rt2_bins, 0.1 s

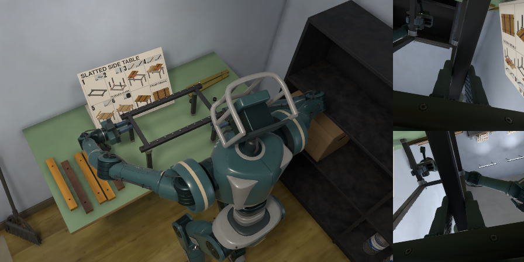R 340 -119 137, 5 100 0, -100 5 1, 19. L 546 200 134, -5 -100 0, 100 -5 -1, 19. Base. Camera -361 558 1416, 45 -37 -81, -55 -83 7

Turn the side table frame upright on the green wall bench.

0 128 128 128 128 128 128 255 128 128 128 128 128 128 255 128 128 128
